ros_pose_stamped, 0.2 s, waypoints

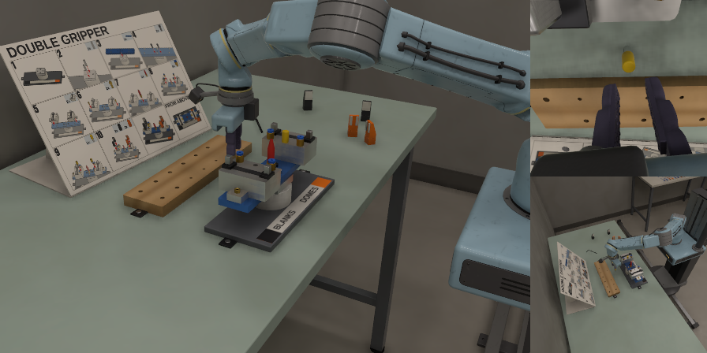R 642 75 75, 0 0 -100, -20 98 0, 23. Base. Camera 97 1002 549, 41 -79 -45, -88 -47 2
pose: {position: {x: 0.6423, y: 0.0750, z: 0.0751}, orientation: {x: 0.099, y: -0.995, z: -0.001, w: 0.001}}
gripper: {position: 0.0227}
base: {forward: 0.0000, left: 0.0000, turn_left: 0.000}

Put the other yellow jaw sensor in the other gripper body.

pose: {position: {x: 0.6423, y: 0.0750, z: 0.0701}, orientation: {x: 0.099, y: -0.995, z: -0.001, w: 0.001}}
base: {forward: 0.0000, left: 0.0001, turn_left: 0.000}
